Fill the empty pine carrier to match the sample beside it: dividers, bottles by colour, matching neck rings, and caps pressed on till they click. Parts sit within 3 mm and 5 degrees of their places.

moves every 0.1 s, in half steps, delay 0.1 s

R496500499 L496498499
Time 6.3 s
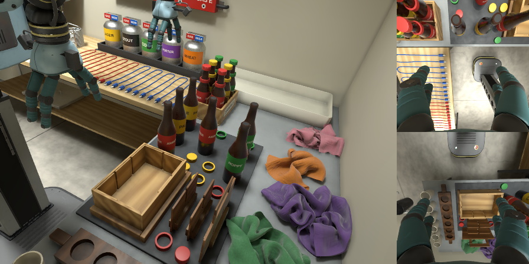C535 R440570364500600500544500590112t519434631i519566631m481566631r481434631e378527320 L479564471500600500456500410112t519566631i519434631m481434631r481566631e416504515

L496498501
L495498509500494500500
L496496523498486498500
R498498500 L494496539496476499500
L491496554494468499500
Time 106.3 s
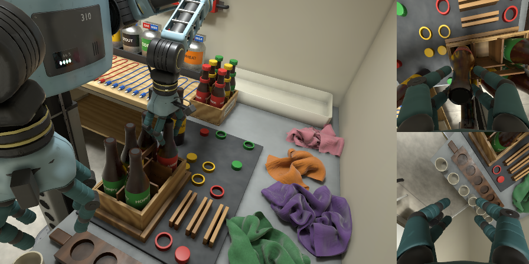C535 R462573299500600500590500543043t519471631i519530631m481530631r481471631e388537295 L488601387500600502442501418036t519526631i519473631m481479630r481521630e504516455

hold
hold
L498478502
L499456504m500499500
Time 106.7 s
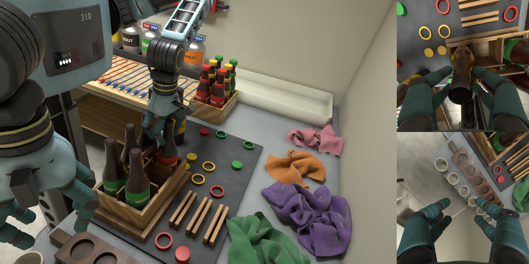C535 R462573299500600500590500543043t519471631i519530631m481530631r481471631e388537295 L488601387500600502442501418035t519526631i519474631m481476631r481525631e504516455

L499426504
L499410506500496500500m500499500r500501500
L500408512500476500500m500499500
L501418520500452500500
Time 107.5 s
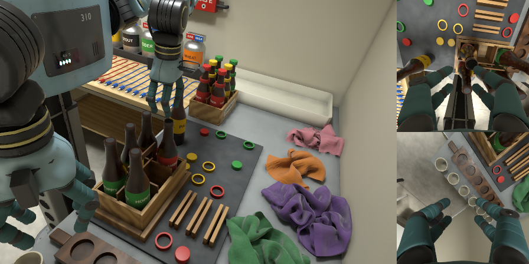C535 R462573299500600500590500543043t519471631i519530631m481530631r481471631e388537295 L489580394500600501478501402035t519526631i519474631m481474631r481526631e500505467

L506490574500420500500
L507494576500420500500
L507496576500420500500
L504498574500422500500e479486568
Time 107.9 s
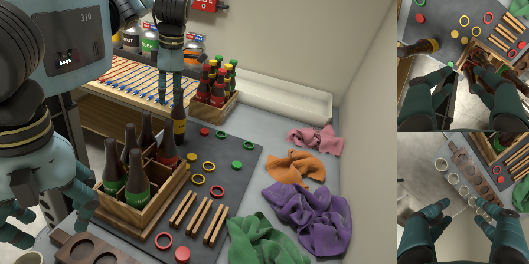C535 R462573299500600500590500543043t519471631i519530631m481530631r481471631e388537295 L490579405500600500520500402035t519526631i519474631m481474631r481526631e498503478

L504500574500422500500
L507500576500422500500
L505498580502430500500
L506500586502442500500e486530587
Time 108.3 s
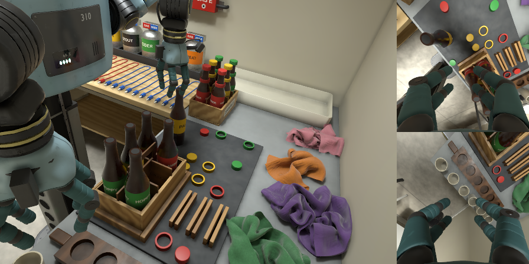C535 R462573299500600500590500543043t519471631i519530631m481530631r481471631e388537295 L491579416500600499558499418035t519526631i519474631m481474631r481526631e494502490

L508506598502462500500e491560605
L509514604e493586615
L509528588e497588594
L504538562502496500500e502574560
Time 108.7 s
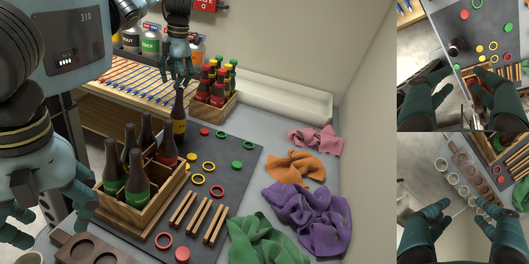C535 R462573299500600500590500543043t519471631i519530631m481530631r481471631e388537295 L493580430500600499570499429035t519526631i519474631m481474631r481526631e493512506

L502532534e505548528
hold
L499508504
hold
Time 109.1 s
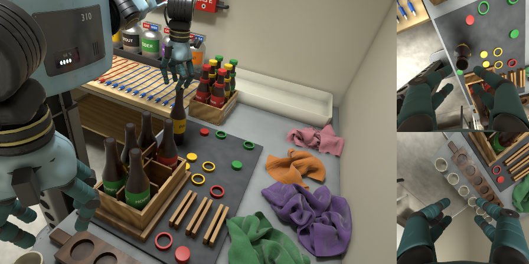C535 R462573299500600500590500543043t519471631i519530631m481530631r481471631e388537295 L493584434500600500571500430035t519526631i519474631m481474631r481526631e493518510

hold
hold
hold
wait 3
L498510502
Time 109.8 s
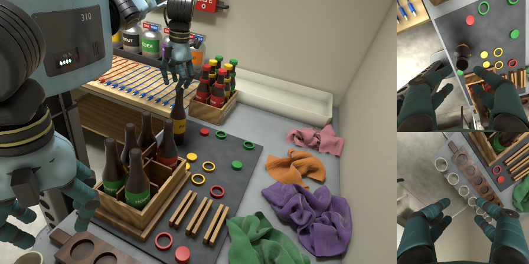C535 R462573299500600500590500543043t519471631i519530631m481530631r481471631e388537295 L493584434500600500571500430035t519526631i519474631m481474631r481526631e493518510

L499524504
L501544504e514526498
L501562504e519536495
L498572502e522540496
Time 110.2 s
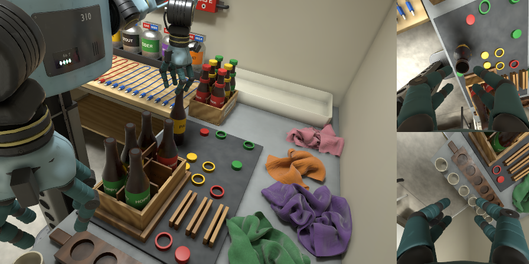C535 R462573299500600500590500543043t519471631i519530631m481530631r481471631e388537295 L493590434500600500571500429035t519526631i519474631m481474631r481526631e495521510

L498574502e521544492
L496564503
L498552502t500495500i500505500m500506500r500495500
L498536500m500510500r500490500
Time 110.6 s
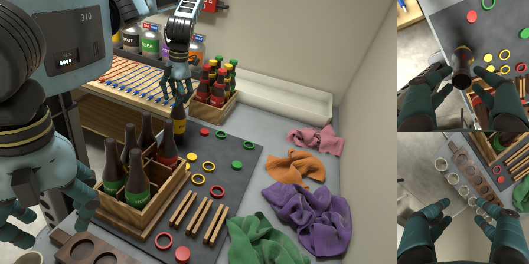C535 R462573299500600500590500543043t519471631i519530631m481530631r481471631e388537295 L493600434500600500571500429033t519525631i519475631m481475631r481525631e498527508

Lt500494500i500505500m500505500r500494500
L498510500t500494500i500505500m500505500r500495500
Lt500499500i500502500m500501500r500499500
Lt500493497i500513496m500512496r500489496
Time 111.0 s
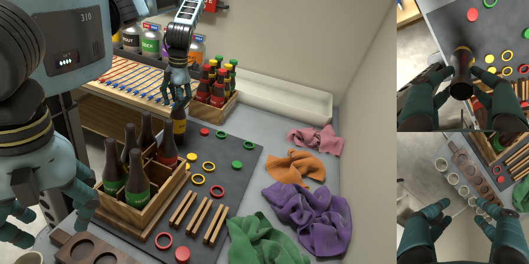C535 R462573299500600500590500543043t519471631i519530631m481530631r481471631e388537295 L493603434500600500571500429026t519520632i519478632m481482631r481518631e498527508

Lt500486494i500524490m500521491r500479491
Lt500481492i500530486m500526487r500474487
Lm500518490r500482490
Lt500481492i500531486m500515492r500485492
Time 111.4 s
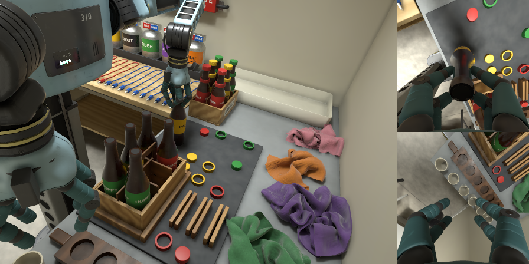C535 R462573299500600500590500543043t519471631i519530631m481530631r481471631e388537295 L493603434500600500571500429023t519518630i519479631m481495626r481505626e498528508

hold
L498496502
L498480500
L498456498500496500500
L492422487500490500500
L486392474500484500500
L479374461500480500500e499438468
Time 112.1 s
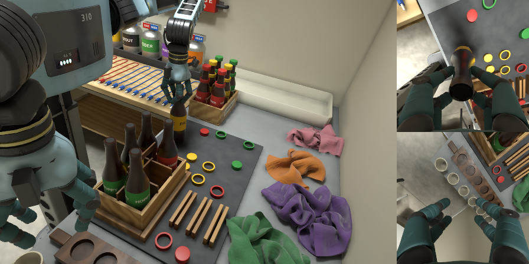C535 R462573299500600500590500543043t519471631i519530631m481530631r481471631e388537295 L493596433500600500573500432023t519518630i519479631m481495627r481505626e497525508

L476366451500478500500e499428456
L473364446500478502500e495422448
L472364442500478502500
L470364440498478502500
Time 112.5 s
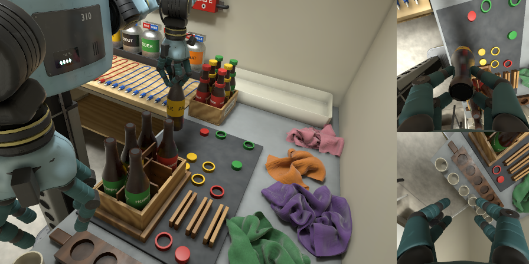C535 R462573299500600500590500543043t519471631i519530631m481530631r481471631e388537295 L490576426500600500580500440023t519518630i519479631m481495627r481505626e497513501

L469366436498476502500
L470372430498476500500
L472378419500476500500e480428414
L478392402500476500500e477432398
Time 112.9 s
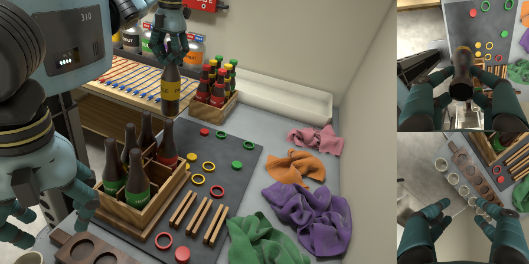C535 R462573299500600500590500543043t519471631i519530631m481530631r481471631e388537295 L486556416500600500587500451023t519518630i519479631m481495627r481505626e495502490

L482406390500476502500e475440387
L485430385498478500500
L489448386498480500500
L494466381498480500500
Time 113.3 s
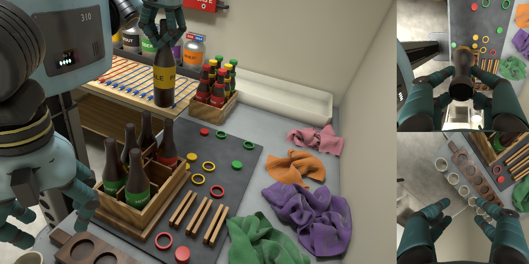C535 R462573299500600500590500543043t519471631i519530631m481530631r481471631e388537295 L483542399500600501593501462023t519518630i519479631m481495627r481505626e491494473

L497478375498478500500
L501492372498478498500
L502506378498480498500
L503528396498482498500
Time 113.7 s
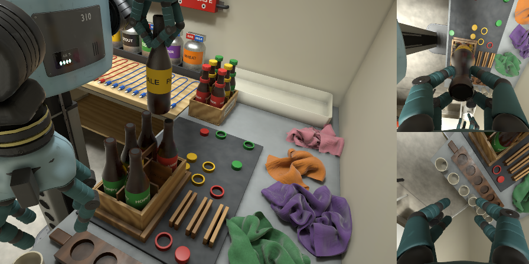C535 R462573299500600500590500543043t519471631i519530631m481530631r481471631e388537295 L483539380499600501596501473023t519518630i519479631m481495627r481505626e487493453

L505548418498482498500
L505580442498482498500
L504602461498480498500
L502604477498482498500
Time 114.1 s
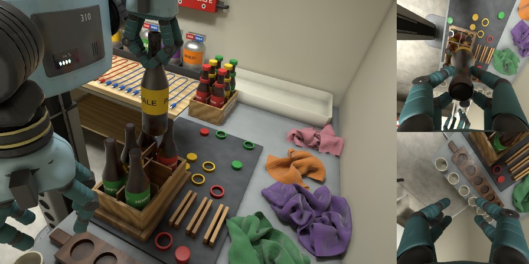C535 R462573299500600500590500543043t519471631i519530631m481530631r481471631e388537295 L484547367499600501598501482023t519518630i519479631m481495627r481505626e486497443

L500588490498486500500e512518486
L500556498
hold
L499510504
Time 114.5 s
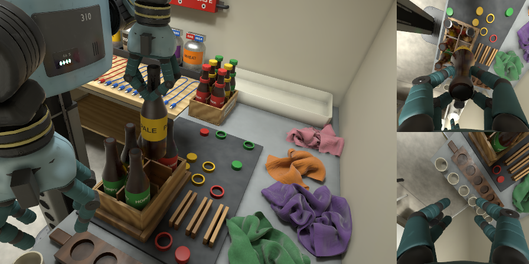C535 R462573299500600500590500543043t519471631i519530631m481530631r481471631e388537295 L484560364499600500599501489023t519518630i519479631m481495627r481505626e488500441

hold
hold
hold
L501504504
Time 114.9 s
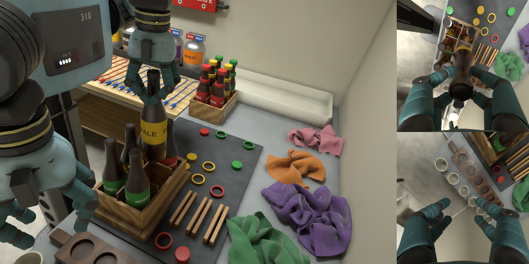C535 R462573299500600500590500543043t519471631i519530631m481530631r481471631e388537295 L484560364499600500599501489023t519518630i519479631m481495627r481505626e488500441

L501510506500500502500
L499526506
L499544506
L499570504
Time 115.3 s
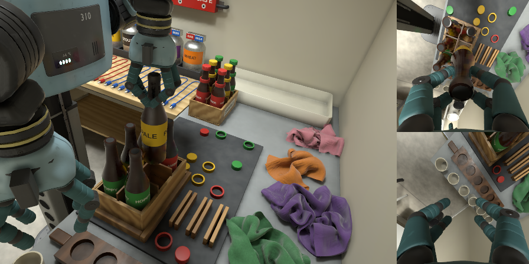C535 R462573299500600500590500543043t519471631i519530631m481530631r481471631e388537295 L484564364498600500599502489023t519518630i519479631m481495627r481505626e489501441

L499590504
L499606504
L499614504t500482493i500531485
L499614504
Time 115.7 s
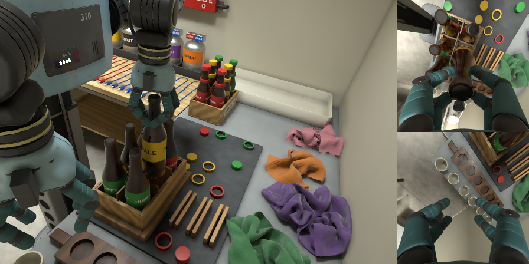C535 R462573299500600500590500543043t519471631i519530631m481530631r481471631e388537295 L485579364498600500599502489023t519518630i519479631m481495627r481505626e492506439

L497610505
L497594505
L497578505
L499556504
